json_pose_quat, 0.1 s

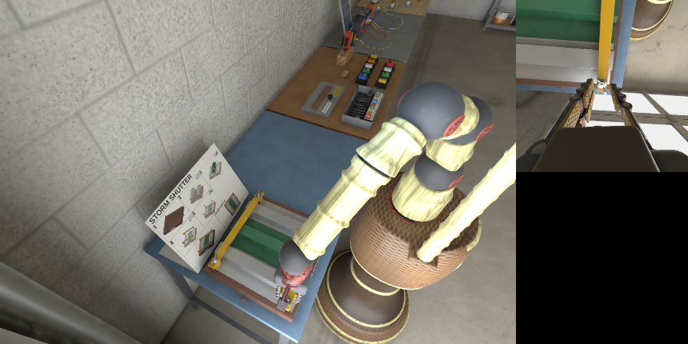R 299 487 932, 0 0 -100, -99 -12 0, 34. Base. Camera 226 769 1834, 34 -57 -75, -87 -49 -3
{"arm": {"position": [0.299, 0.487, 0.932], "rotation": [0.001, -0.749, 0.663, 0.000], "gripper": 0.034}, "base": [0.000, 0.000, 0.000]}

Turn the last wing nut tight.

{"arm": {"position": [0.306, 0.464, 0.986], "rotation": [0.000, -0.748, 0.663, 0.000], "gripper": 0.074}}
